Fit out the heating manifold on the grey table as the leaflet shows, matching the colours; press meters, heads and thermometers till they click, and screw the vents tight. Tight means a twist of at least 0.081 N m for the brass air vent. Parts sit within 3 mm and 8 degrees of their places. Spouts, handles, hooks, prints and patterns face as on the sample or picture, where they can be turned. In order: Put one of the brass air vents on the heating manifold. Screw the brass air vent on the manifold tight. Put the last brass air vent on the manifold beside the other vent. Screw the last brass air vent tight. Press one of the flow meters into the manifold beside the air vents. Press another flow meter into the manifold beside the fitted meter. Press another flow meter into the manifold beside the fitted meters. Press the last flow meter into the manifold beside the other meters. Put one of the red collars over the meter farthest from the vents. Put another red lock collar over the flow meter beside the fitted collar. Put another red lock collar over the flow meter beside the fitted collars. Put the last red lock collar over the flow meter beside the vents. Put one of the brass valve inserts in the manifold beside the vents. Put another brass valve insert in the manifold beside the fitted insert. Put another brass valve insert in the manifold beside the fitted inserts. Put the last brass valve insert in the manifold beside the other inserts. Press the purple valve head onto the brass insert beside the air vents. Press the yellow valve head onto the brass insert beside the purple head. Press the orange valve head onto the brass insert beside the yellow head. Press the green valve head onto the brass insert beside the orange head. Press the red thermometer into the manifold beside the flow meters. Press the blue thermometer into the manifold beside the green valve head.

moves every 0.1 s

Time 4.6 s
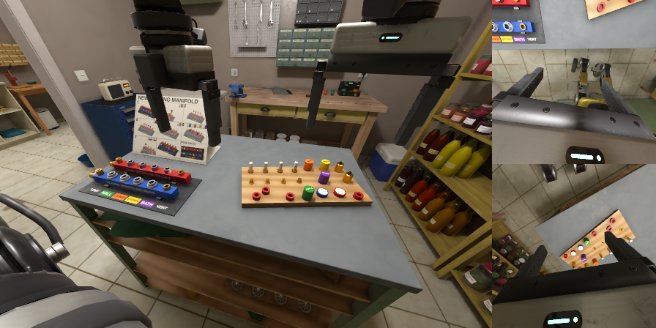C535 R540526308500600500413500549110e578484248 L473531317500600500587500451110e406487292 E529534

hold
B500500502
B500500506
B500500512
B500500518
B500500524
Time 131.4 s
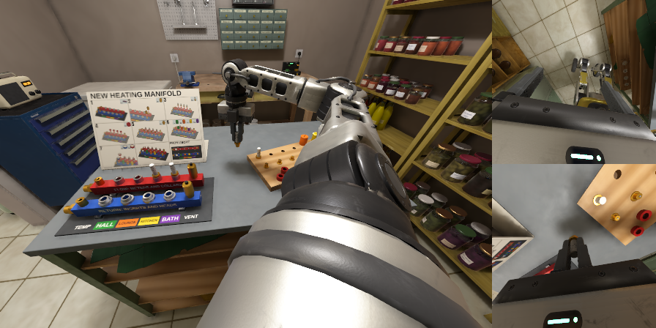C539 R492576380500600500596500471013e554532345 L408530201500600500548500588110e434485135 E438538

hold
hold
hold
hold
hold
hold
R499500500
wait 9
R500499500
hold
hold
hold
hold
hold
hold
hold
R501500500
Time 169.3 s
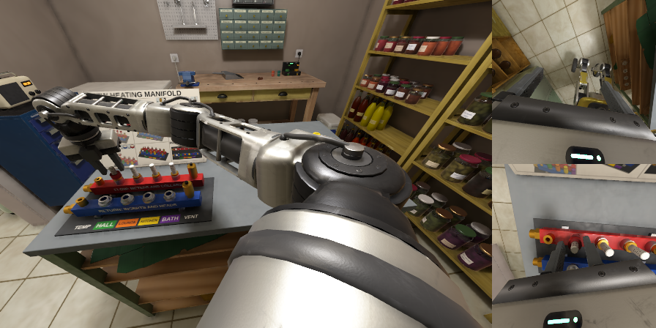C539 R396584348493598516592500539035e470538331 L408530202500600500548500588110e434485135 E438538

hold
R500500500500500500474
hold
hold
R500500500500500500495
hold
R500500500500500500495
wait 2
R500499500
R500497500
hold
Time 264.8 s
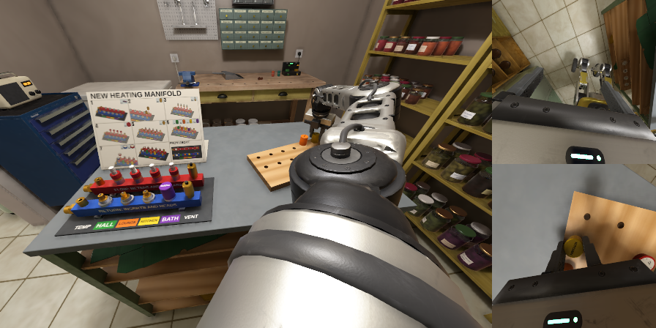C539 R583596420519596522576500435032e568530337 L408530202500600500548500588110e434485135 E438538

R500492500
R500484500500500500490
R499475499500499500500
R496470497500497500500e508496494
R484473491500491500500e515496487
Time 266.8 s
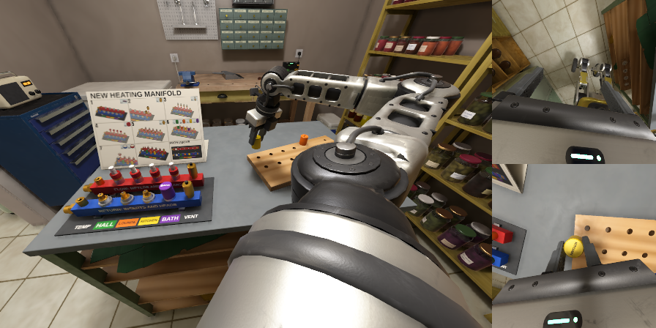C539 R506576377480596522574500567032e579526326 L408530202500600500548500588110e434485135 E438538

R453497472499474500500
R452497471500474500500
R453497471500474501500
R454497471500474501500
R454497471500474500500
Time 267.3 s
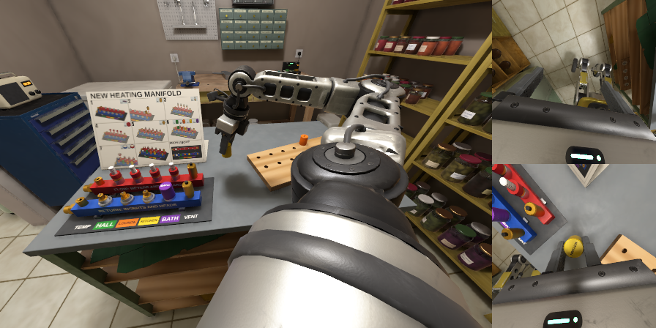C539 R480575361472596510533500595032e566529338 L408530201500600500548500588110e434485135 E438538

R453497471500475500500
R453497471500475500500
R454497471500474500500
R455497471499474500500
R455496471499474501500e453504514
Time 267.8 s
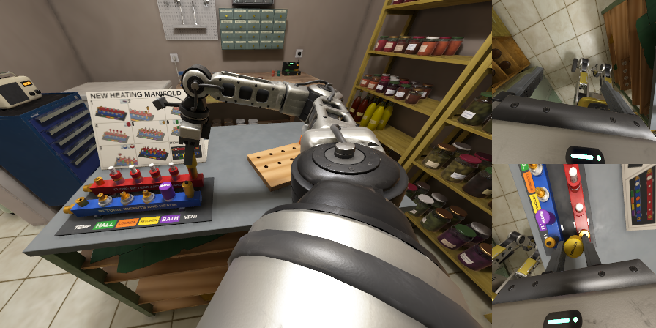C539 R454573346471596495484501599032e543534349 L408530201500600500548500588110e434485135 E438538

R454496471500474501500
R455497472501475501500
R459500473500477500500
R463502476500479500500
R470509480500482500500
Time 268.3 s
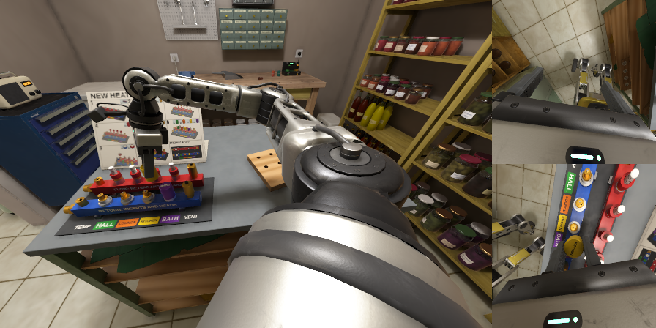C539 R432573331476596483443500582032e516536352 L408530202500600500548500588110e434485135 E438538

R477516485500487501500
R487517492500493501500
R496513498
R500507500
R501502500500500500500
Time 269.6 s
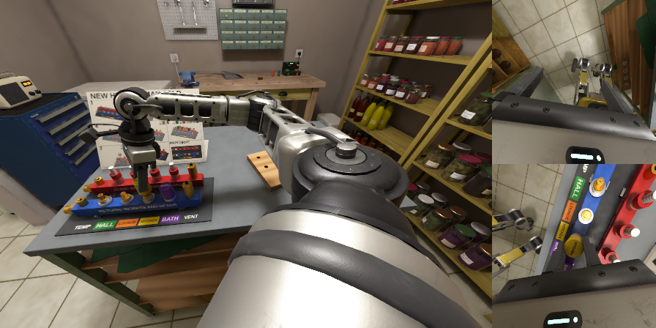C539 R427582328477596481436500576032e510540351 L408530201500600500548500588110e434485135 E438538

R499512499
R500512500
R500512500
R500512500
R500515499
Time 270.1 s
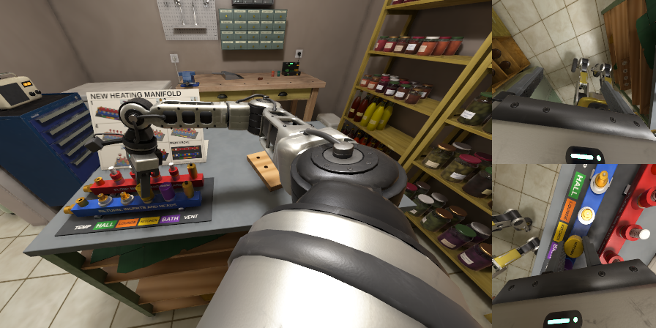C539 R427587328477595481436499577032e510542351 L408530202500600500548500588110e434485135 E438538

R499519499
R499523499
R499523499
hold
hold
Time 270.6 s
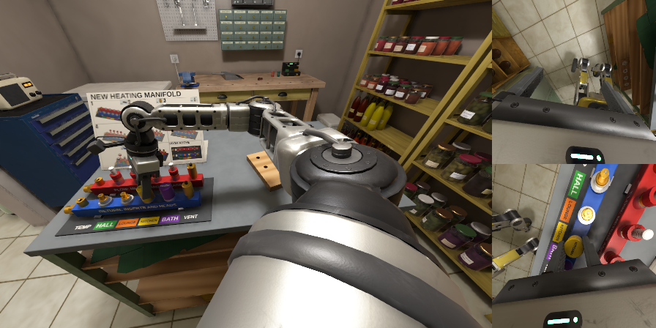C539 R426588329476595481436499576032e510543351 L408530202500600500548500588110e433485135 E438538

R499514499
R500509499
R500504500
R500499500
hold
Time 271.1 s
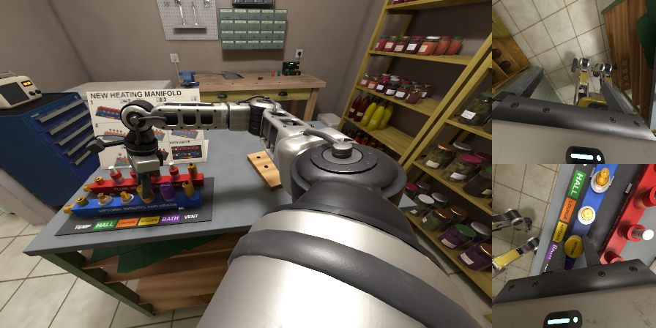C539 R427588328477595481436499577032e511542351 L408530201500600500548500588110e434485135 E438538

R500498500
hold
hold
R500499500
R500500500500500500512
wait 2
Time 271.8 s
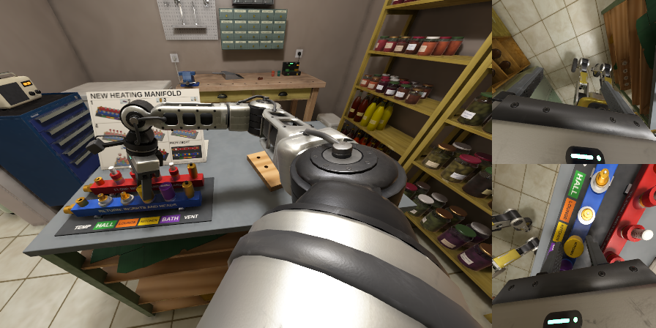C539 R427588328477595481436499576044e510543351 L408530202500600500548500588110e434485135 E438538

hold
R500499500
R500492500
R500483500
R502474501500501499500
R506470504500504499503
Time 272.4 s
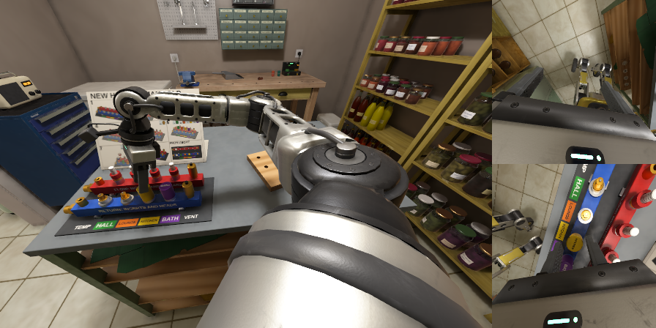C539 R428579329477596482437500577044e510540351 L408530201500600500548500588110e434485135 E438538

R517477512500513500500
R529487520500522500500e536489505
R538496526500529499500
R543501530500533498500
R545504531500534498500
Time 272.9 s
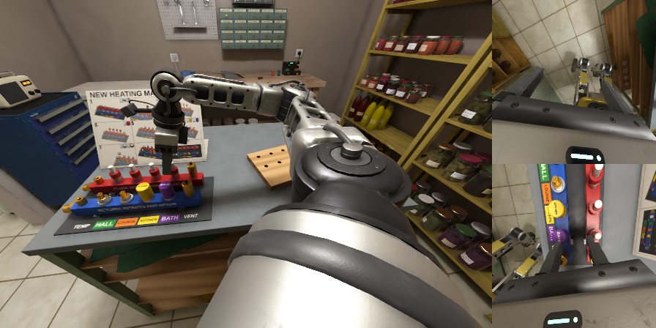C539 R446574341473596494480500598047e529535352 L408529201500600500548500588110e434485135 E438538

R546504532500534499500
R547504532500535499500
R547504531500535498500
R547504531499535498500
R547504531499534498500
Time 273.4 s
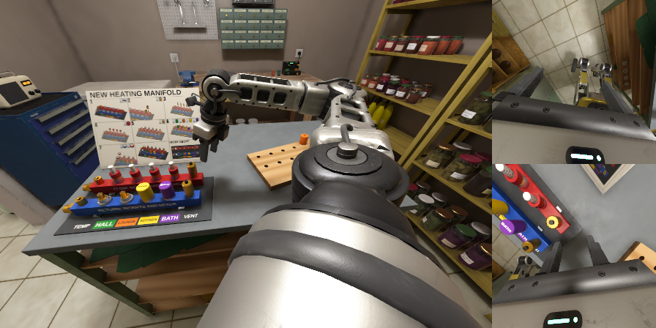C539 R469576357476597510539500592047e554532345 L408529201500600500548500588110e434485135 E438538

R548504531499534498500
R548504531499535498500
R548504531500535499500
R548504530500534499500
R548504530499535499500
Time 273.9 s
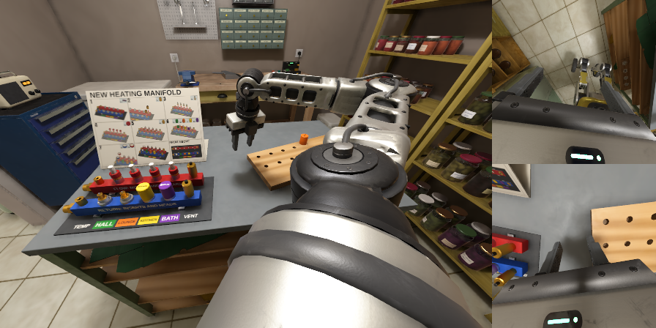C539 R499578375490597521590500543047e569528335 L408529202500600500548500588110e434485135 E438538

R548503530498535499500
R548503529499534499500
R548504528499534499500
R548504529499535500500e507501494
R548504529499535500500
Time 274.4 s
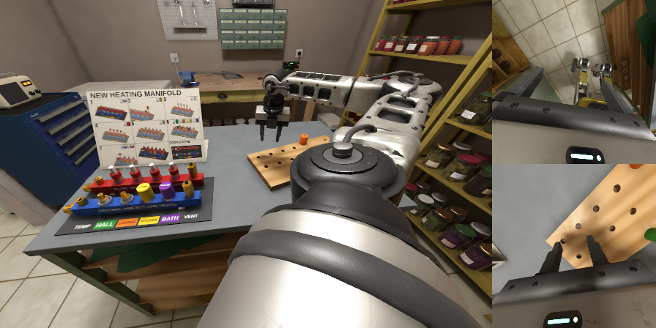C539 R525581390504598520598500478047e575527330 L408530202500600500548500588110e434486135 E438538

R547503528499534500500
R548504528499534500500
R547503528499534500500
R546503527499534500500
R544504526500533501500
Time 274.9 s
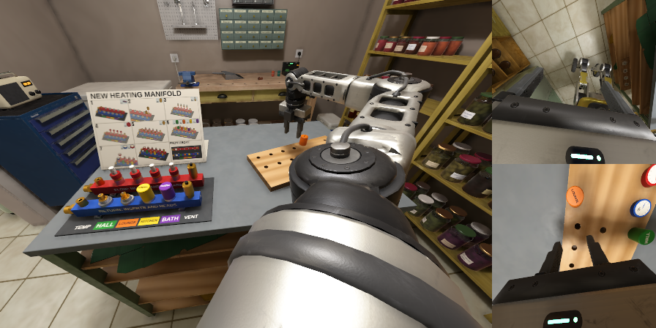C539 R551583405514598511564500423047e573527332 L408530201500600500548500588110e434485135 E438538

R541504525500530501500
R535505521500526500500
R526506517500520500500
R516507511500512500500
R508507506501506500500
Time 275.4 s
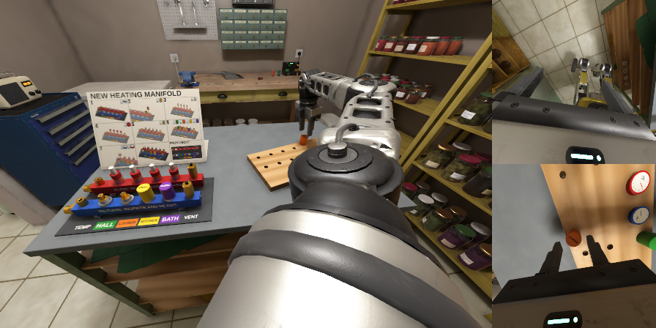C539 R566586413516599505532500405047e565529339 L408530201500600500548500588110e434485135 E438538

R503505503
hold
R499500500500500500500
hold
R500500500
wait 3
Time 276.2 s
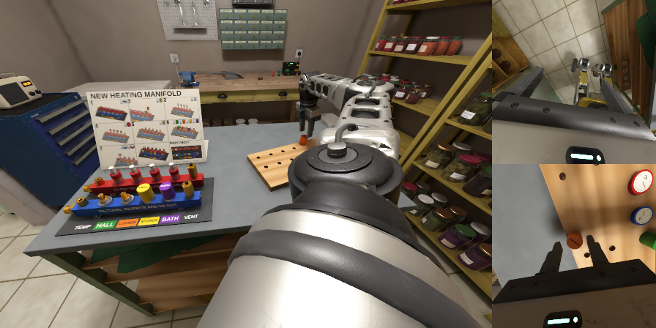C539 R567587414516599505530500404047e564530339 L408530202500600500548500588110e434485135 E438538

R500505500
R501511500
R501516500
R500518500
R500515500
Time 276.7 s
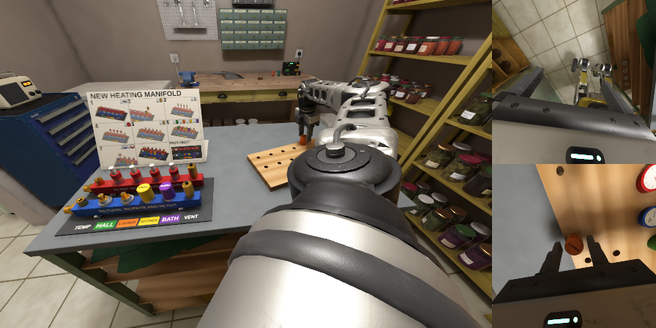C539 R567594414516599505530500404047e563530340 L408530201500600500548500588110e434485135 E438538

R500510500
hold
R500501500500500500478
hold
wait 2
R500499500
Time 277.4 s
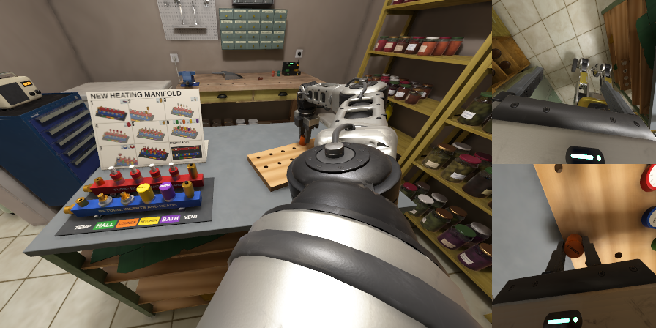C539 R567596414516599505530500404032e563530340 L408530202500600500548500588110e434485135 E438538

R500492500500500500490
R500483500
R498475499
R495470497500498500500e506500498
R484474491500493499500
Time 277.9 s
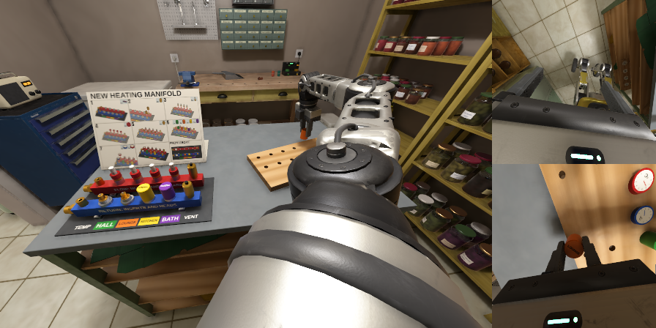C539 R566586414516599505531500405032e565530339 L408530201500600500548500588110e434485135 E438538

R472481484500488500500
R463489478499484500500
R457494476499482500500
R454496474499480500500
R453497473499480501500
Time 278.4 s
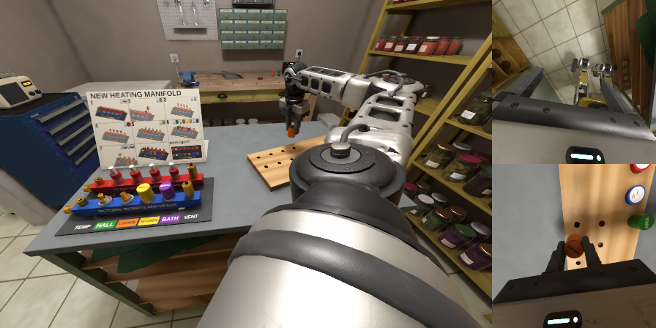C539 R546579403515598510558500418032e572527333 L408530201500600500548500588110e434485135 E438538

R453497473500480501500e502503499
R452497474500480500500
R452497474499480500500
R453497473499480500500
R454497474500480501500
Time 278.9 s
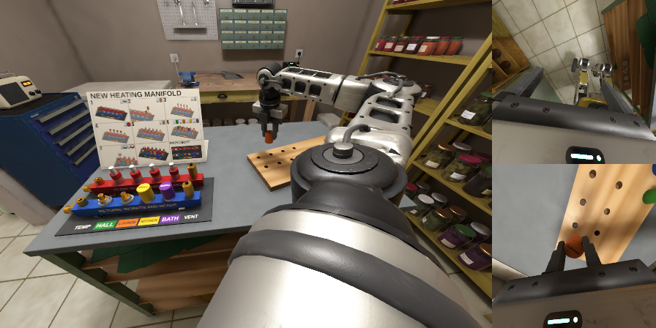C539 R520578388510598514584500445032e570528335 L408530202500600500548500588110e434485135 E438538

R453497474500480501500
R453496473499480500500
R453496473499480500500
R453497474500481500500
R453497473500481500500
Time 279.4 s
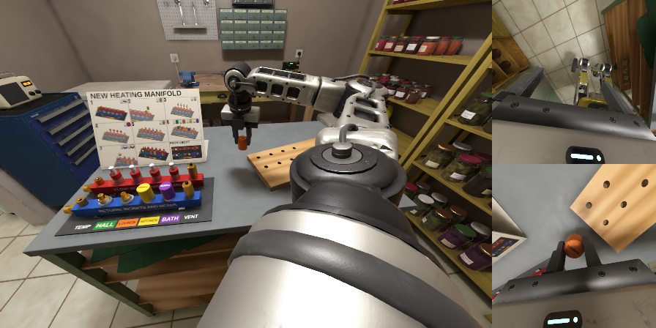C539 R494576374504598517598500480032e560530342 L408530202500600500548500588110e434485135 E438538

R453497473499480500500
R453496473499480501500
R453496474500480501500
R454496473500480500500e461505512
R453497473500480500500e458503510
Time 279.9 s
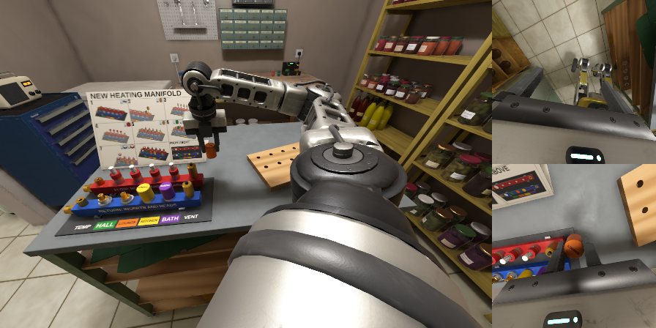C539 R468574359497599516598500518032e540535350 L408530202500600500548500588110e434485135 E438538

R453497473500481500500e456504507
R453497473500481501500e454504504
R453496473500480501500e455503501
R454496473500480500500e454502498
R454496472500480500500e454498495
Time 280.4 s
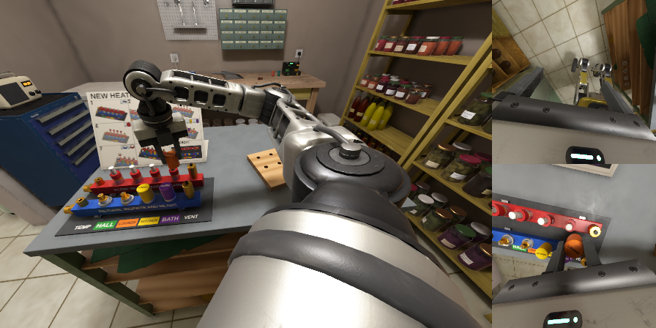C539 R443572345492599514585500553032e515536352 L408530201500600500548500588110e434485135 E438538

R454497473500481501500e456498492
R454497474500481501500
R457500475500482501500
R462504477500484501500
R471513482500487500500
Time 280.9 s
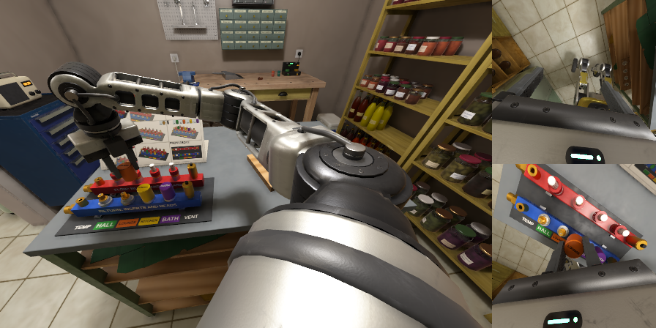C539 R419572331487599510562500579032e493536346 L408530202500600500548500588110e434485135 E438538

R479520487500491500500
R488519494500495501500
R496514498
R500507500
hold
